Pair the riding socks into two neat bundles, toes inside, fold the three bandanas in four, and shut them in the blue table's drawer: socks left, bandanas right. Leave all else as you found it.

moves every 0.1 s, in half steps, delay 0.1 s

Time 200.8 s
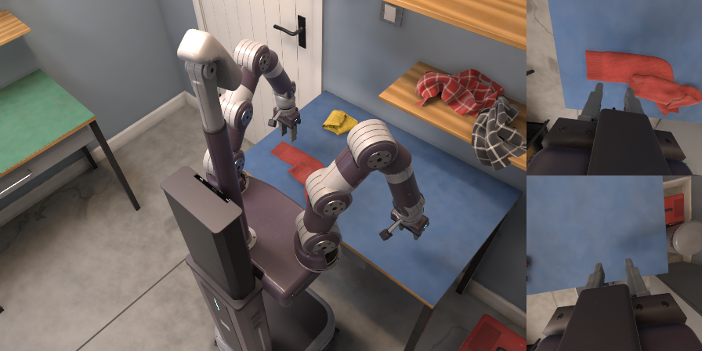C550 R584794431522595522571500429040e541677412 L493802550501600500570499429040e472688516

L490500510
hold
hold
L497498499
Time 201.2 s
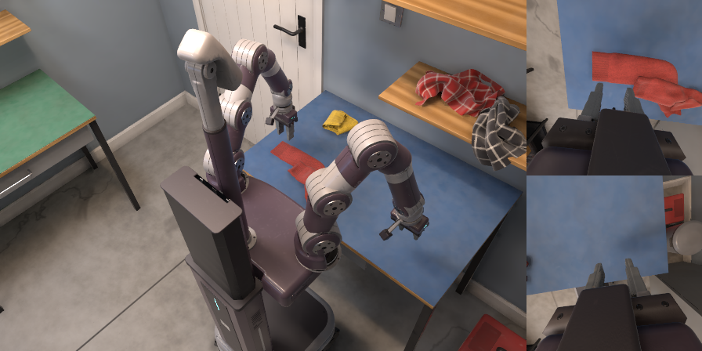C550 R584794431522595522571500429040e541677412 L492802552501600500571499429040e472688517

L497498499
R502498503
R511500515501504497500
R519500528501510495500
R526500545503514494500
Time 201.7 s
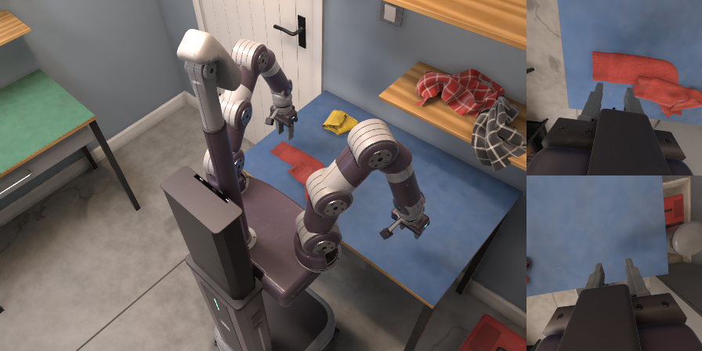C550 R586795434523595521569499428040e542678414 L492802552501600500571500429040e472688517

R531500561503518494500
R528502576503522494500
R518506591504526495500
R502508603505530497500
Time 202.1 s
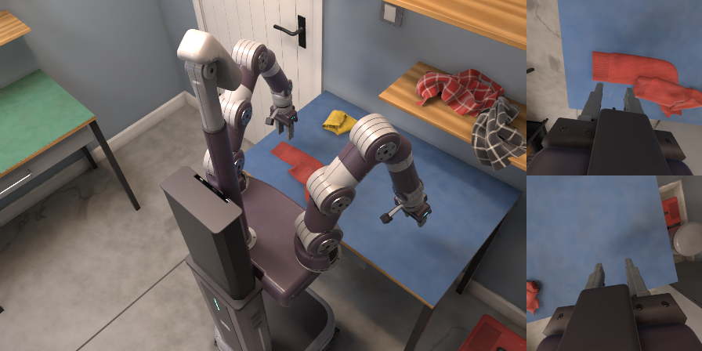C550 R592796448530593519557498418040e545681424 L492802552501600500571500429040e472688517

R482512612505532501500e493522571
R453518615504532507500e480530574 Le500504500
R423526614503530512500e472530576
R398530608503528517500e465530576 Le502500503
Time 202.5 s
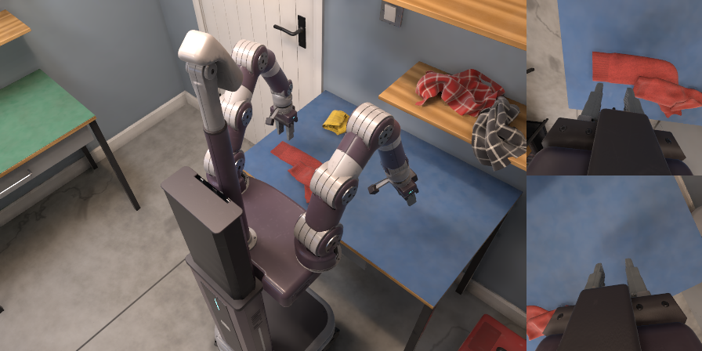C550 R586800473532594513536500407040e542687441 L492802552501600500571500429040e472688517

R374534598501528522500e459530572
R359532584499524526500e451530563 Le502500503
R350532568497520527500e450528557
R354528552495518528500e451524547
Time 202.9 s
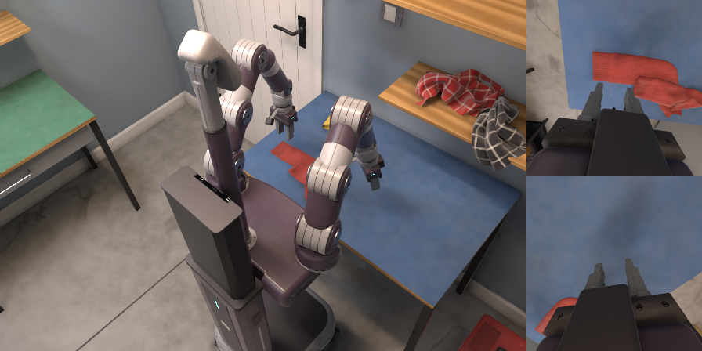C550 R558807493519598506516503401040e531693455 L492802552501600500571499429040e472688517

R367522538494514526500e456524535 Le501502502
R388516526497510523500
R414510515498506517500
R448504507498504513500
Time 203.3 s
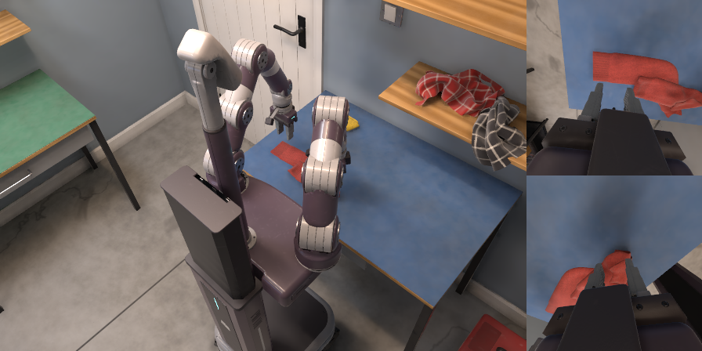C550 R532811501504600501506500400040e522697461 L492802552501600500571499429040e472688517

R479500500
hold
hold
hold
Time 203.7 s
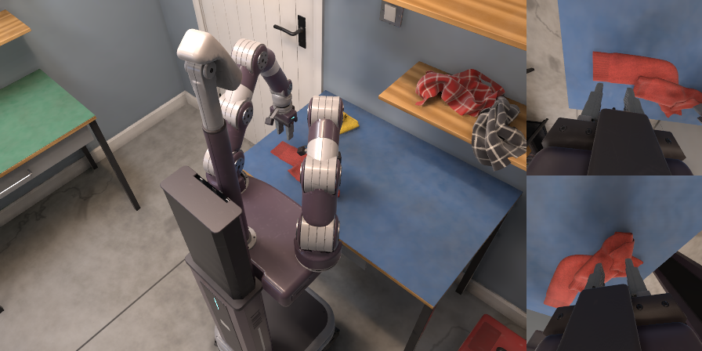C550 R527812501500600500505500400040e521697462 L492802552501600500571499429040e472688517

hold
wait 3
R500500496
hold
R501498497
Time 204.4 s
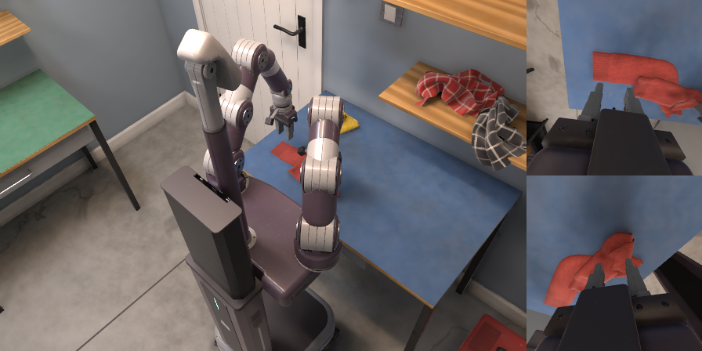C550 R527812501500600500505500400040e522697461 L492802552501600500571499429040e472688517

hold
R500502496
R498508492
R495516491500498500503
R494524490
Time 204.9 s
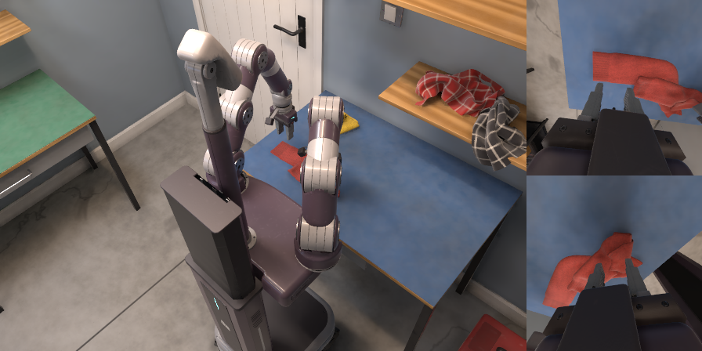C550 R527813500500600500505500400040e522698462 L492802552501600500571499429040e472688517

R496530489502500499495
R497532490
R496530493
R498526497
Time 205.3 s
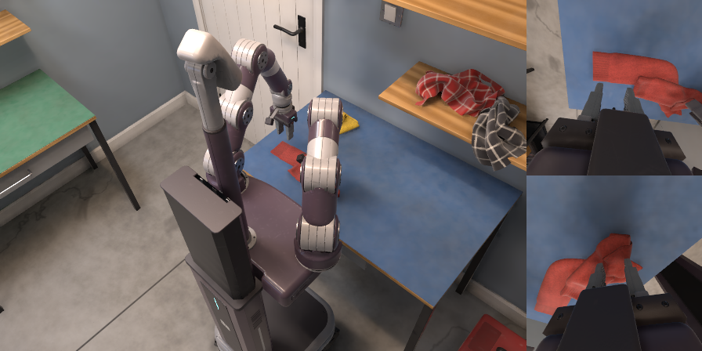C550 R526820499500600500505500400036e521701464 L492802552501600500571499429040e472688517

R501522497
R501518497
R501510497
hold
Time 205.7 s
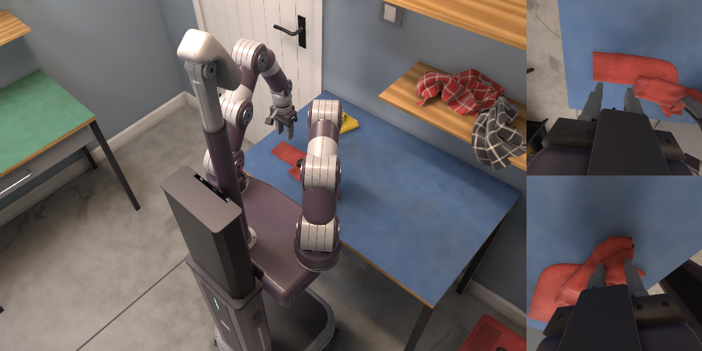C550 R526825498500600500505500400036e522706467 L492802552501600500571499429040e472688517

hold
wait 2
R499500498
hold
hold
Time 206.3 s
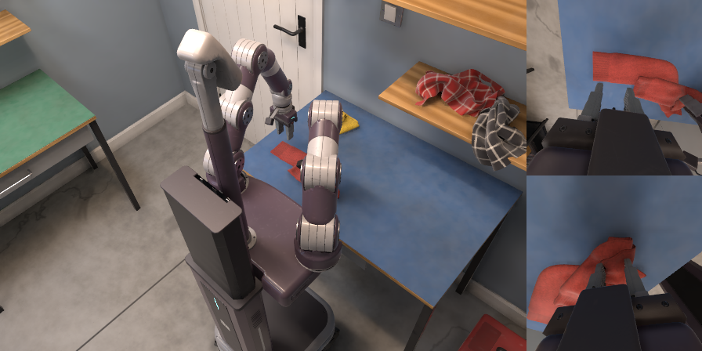C550 R526826498500600500505500400036e522706467 L492802552501600500571499429040e472688517

R501500497
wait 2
R499500498
hold
R501500497
R501500497
hold
R500500500500500500490
R501500502500500500490
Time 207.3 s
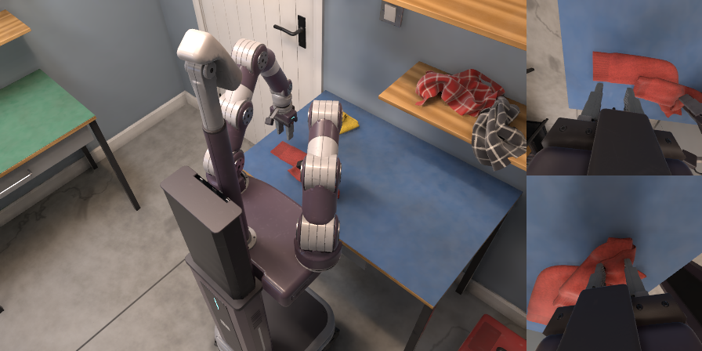C550 R526826498500600500505500400036e522706467 L492802552501600500571499429040e472688517

R500500504500500500490
R499500505500500500494
R499500505500500500490
R500498504500500500492
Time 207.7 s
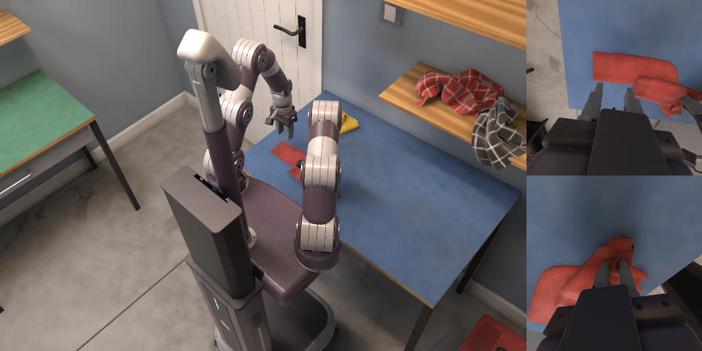C550 R526826500500600500505500400017e522707468 L492802552501600500571499429040e472688517

R500500504502500499492
R499500505
R499500505500500500495
R500498507
